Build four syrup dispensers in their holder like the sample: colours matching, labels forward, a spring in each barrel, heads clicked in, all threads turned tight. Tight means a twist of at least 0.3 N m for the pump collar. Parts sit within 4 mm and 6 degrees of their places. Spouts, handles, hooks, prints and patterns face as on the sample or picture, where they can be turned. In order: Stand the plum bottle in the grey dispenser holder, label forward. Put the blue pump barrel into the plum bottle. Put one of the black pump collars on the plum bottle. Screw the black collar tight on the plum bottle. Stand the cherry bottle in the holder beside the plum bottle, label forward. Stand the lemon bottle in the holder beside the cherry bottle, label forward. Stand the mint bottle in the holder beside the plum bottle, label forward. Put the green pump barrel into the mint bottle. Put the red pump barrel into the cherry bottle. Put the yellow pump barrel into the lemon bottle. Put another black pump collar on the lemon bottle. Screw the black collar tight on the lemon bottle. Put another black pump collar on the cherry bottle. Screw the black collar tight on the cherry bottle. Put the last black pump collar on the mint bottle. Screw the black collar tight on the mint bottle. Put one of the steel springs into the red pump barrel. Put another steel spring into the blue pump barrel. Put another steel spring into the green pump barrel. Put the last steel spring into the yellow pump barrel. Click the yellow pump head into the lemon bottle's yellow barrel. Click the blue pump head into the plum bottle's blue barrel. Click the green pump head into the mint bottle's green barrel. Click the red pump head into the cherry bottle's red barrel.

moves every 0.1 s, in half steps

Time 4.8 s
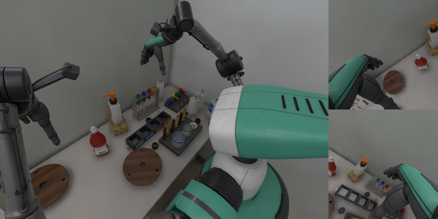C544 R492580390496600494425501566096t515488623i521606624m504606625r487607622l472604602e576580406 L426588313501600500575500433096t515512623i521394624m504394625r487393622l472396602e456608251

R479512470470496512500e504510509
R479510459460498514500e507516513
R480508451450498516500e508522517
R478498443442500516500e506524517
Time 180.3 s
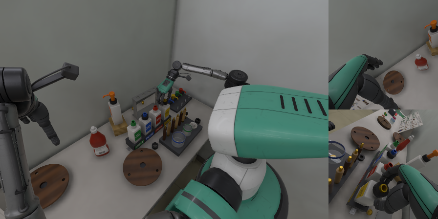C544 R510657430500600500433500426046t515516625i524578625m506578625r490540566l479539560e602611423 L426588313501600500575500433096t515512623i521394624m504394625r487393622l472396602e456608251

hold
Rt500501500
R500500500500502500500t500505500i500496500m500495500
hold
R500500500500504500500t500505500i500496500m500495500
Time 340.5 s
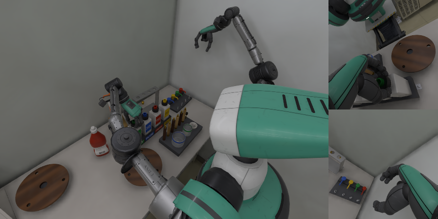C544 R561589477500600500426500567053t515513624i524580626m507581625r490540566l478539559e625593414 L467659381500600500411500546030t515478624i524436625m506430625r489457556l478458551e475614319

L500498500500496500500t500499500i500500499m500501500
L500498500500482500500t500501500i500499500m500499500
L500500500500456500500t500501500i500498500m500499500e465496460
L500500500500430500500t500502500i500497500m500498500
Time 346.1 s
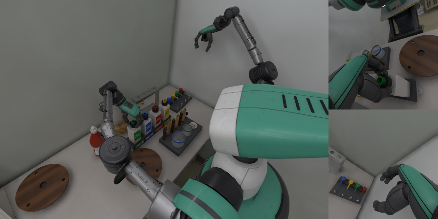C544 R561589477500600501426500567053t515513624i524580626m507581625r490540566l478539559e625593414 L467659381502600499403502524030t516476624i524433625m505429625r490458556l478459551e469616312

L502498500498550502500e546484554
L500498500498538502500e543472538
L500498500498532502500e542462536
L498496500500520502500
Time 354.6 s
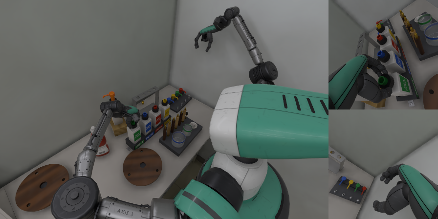C544 R561589477500600500426500567053t515513624i524580626m507581625r490540566l478539559e625593414 L467659382501600501450501413031t516478624i524431625m506431625r490457556l478458551e455611278

L502500500500560500500t498480495
L502500500500548500500
L500500500500542500500
L500500500500538500500
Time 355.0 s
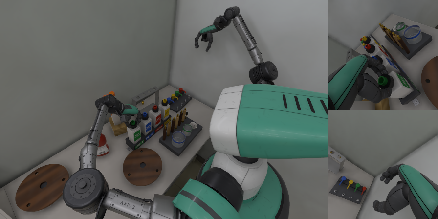C544 R561589477500600501426500567053t515513624i524580626m507581625r490540566l478539559e625593414 L467659381501600501423501436032t515478624i524432625m506431625r490457556l478458551e456615286

L500500500500524500500
hold
hold
hold
L500500500500508500500t501468490i498516496m500516494r499500501
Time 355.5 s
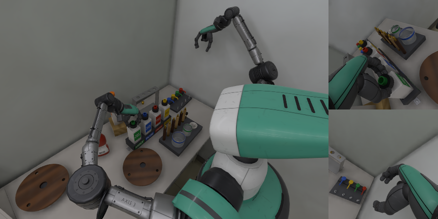C544 R561589477500600500426500567053t515513624i524580626m507581625r490540566l478539559e625593414 L467659381501600501419501441032t515478624i524432625m506431625r490457556l478458551e456616288

L500500500500516500500t503457481i497522492m500522490e505494515
L500500502498522500500t504456481i497522492m500523490
L500498502498524502500t504455480i497523492m499524490r500500499
L500500500500522502500
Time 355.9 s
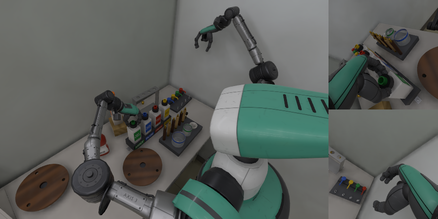C544 R561589477500600500426500567053t515513624i524580626m507581625r490540566l478539559e625592414 L467659382501600500412501453030t514477624i524433625m507431625r490457556l478458551e458616293

L500500498500518500500
L500500500500512500500
hold
hold
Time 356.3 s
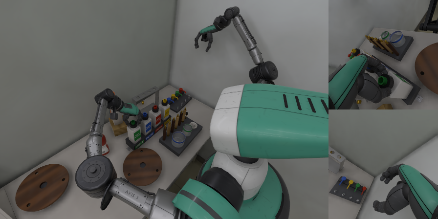C544 R561589477500600500426500567053t515513624i524580626m507581625r490540566l478539559e625592414 L467659382501600501408501461030t514477624i524433625m506431625r490457556l478458551e459616295

hold
L500500500500506500500
L500500500500514500500
L500500500500522500500
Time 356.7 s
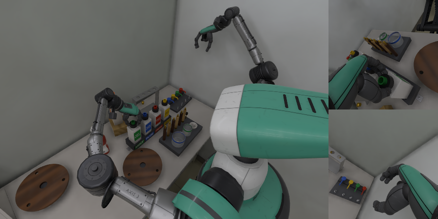C544 R561589477500600500426500567053t515513624i524580626m507581625r490540566l478539559e625592414 L467659382501600501406501466030t514477624i524433625m506431625r490457556l478458551e459616297

L500500500500524500500
L500500500500522502500
L500500500500518502500
L500498500498512500500
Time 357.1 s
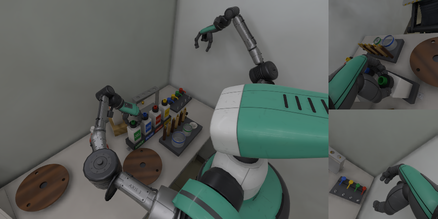C544 R561589477500600501426500567053t515513624i524580626m507581625r490540566l478539559e625592414 L467659382501600501402501482030t514477624i524433625m506431625r490457556l478458551e462617301

Lt505455479m499524489
hold
hold
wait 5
L500498500500506502500
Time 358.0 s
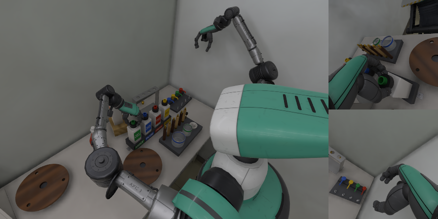C544 R561589477500600500426500567053t515513624i524580626m507581625r490540566l478539559e625592414 L467659382501600500401501483030t514477624i524432625m506431625r490457556l478458551e462617302

L500498500500514502500
L500498500500522500500
L500498500500524500500
L502498500500522502500
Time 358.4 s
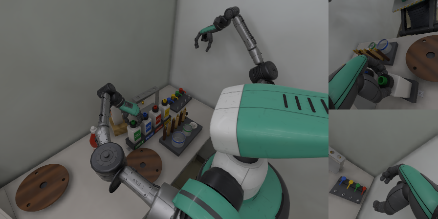C544 R561589477500600500426500567053t515513624i524580626m507581625r490540566l478539559e625592414 L467659382501600500400501497030t514477624i524432625m506431625r490457556l478458551e465617306

L502498498500518502500
L500498498500512500500
Lt506455480
hold
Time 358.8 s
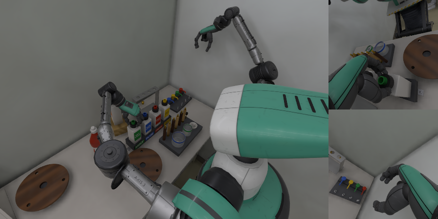C544 R561589477500600500426500567053t515513624i524580626m507581625r490540566l478539559e625592414 L467659382501600501400501506030t514477624i524432625m506431625r490457556l478458551e466616309

hold
L500498500500506502500
L500498500500514502500
L500498500500522500500
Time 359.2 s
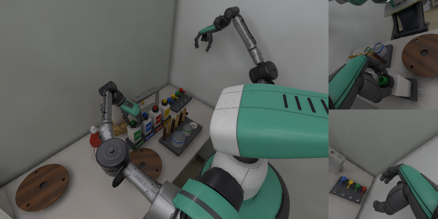C544 R561589477500600500426500567053t515513624i524580626m507581625r490540566l478539559e625592414 L467659382501600501401501512030t516477624i524432626m506431625r490457556l478458551e467616310

L500498500500524500500
L502498500500522502500
L502498500500518502500
L500496498500512500500
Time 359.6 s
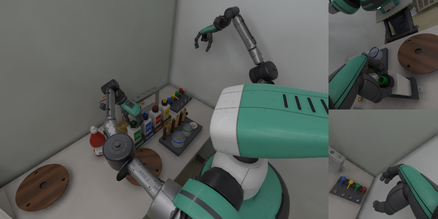C544 R561589477500600500426500567053t515513624i524580626m507581625r490540566l478539559e625592414 L467659382501600501404500527030t516477624i523432626m506431625r490457556l478458551e471616315

hold
L500498500
hold
hold
L500498500500508502500
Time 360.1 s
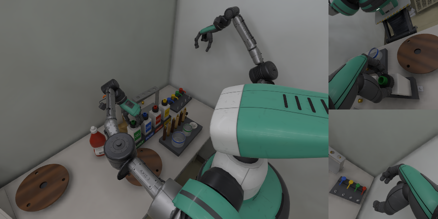C544 R561589477500600500426500567053t515513624i524580626m507581625r490540566l478539559e625592414 L467659382501600501404501528030t516477624i523432626m506431625r490457556l478458551e471616315

L500498500500516502500
L502498500500520500500e517488521
L502498500500524500500
L500498500500524502500e523478522
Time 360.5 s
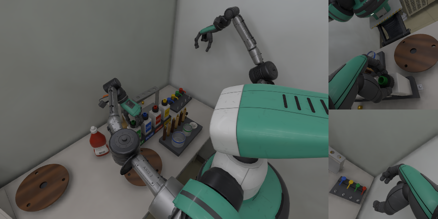C544 R561590477500600500426500567053t515513624i524580626m507581625r490540566l478539559e625593414 L467659382501600501409501541030t516477624i523432626m506432625r490457556l478458551e475614319

L500498500500520502500t503455479i497524491
Le513482512
hold
L498496500
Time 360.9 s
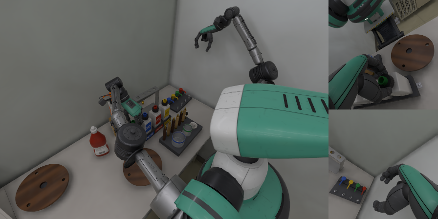C544 R561589477500600500426500567053t515513624i524580626m507581625r490540566l478539559e625592414 L467659382501600501413500549030t516477624i523432625m506432625r490457556l478458551e478611321

hold
hold
L500498498500496500500t501465487i498518494m500518492
L500496498502492500500t500487497i499506498m500507498
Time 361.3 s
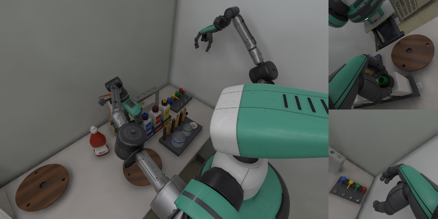C544 R561590477500600500426500567053t515513624i524580626m507581625r490540566l478539559e625592414 L467659382501600501412500548030t516477624i524432625m506431625r490457556l478458551e478611321

Lt500501500i500499500m499500500
Lm499499500
L500498500t500501500i500498500m500498500
L500498500500496500500t500501500i500498500m500498500
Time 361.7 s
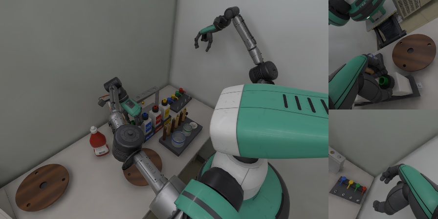C544 R561589477500600500426500567053t515513624i524580626m507581625r490540566l478539559e625592414 L467659382501600502411500545035t516480625i524430626m506430626r490457556l478458551e476611320

L500500500500474500500t500505500i500495500m500495500r500501501l500501501
L500504498500448500500t500507500i500491500m500491500r500501502
L499506496498422500500t499504500m501494500r500502506l501502505e438490419
L500504498500408498500t499500500i500497500m501498500r500501504l501501503
